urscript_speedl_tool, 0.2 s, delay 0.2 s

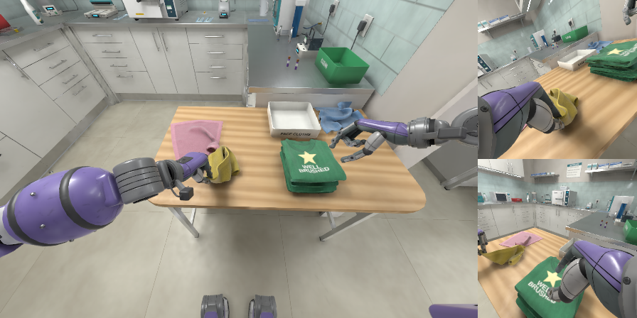R 281 334 292, -50 86 -9, -31 -8 95, 20, tips 15 22 124, 15 72 126, 6 44 74, -10 40 66. L -94 424 260, 23 97 8, -26 14 -96, 0, tips 14 -39 125, 17 -53 126, 6 -45 63, -10 -43 56. Base. Head 0 52. Camera 1309, 0 78 62, 100 0 0

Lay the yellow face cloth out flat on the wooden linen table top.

speedl(in_tool([0.092, 0.127, 0.079, 0.15, 0.04, -0.41]), a=5) # right
rq_move(201) # right
set_thumb([0.000, 0.000, 0.000]) # right
set_index([0.000, 0.000, 0.000]) # right
set_middle([0.000, 0.000, 0.000]) # right
set_ring([0.000, 0.000, 0.000]) # right
speedl(in_tool([0.000, 0.000, 0.000, 0.00, 0.00, 0.00]), a=5) # left
rq_move(254) # left
set_thumb([0.000, 0.000, 0.000]) # left
set_index([0.000, 0.000, 0.000]) # left
set_middle([0.000, 0.000, 0.000]) # left
set_ring([0.000, 0.000, 0.000]) # left
set_base([0.000, 0.000, 0.00])
set_head([0.00, 0.00])
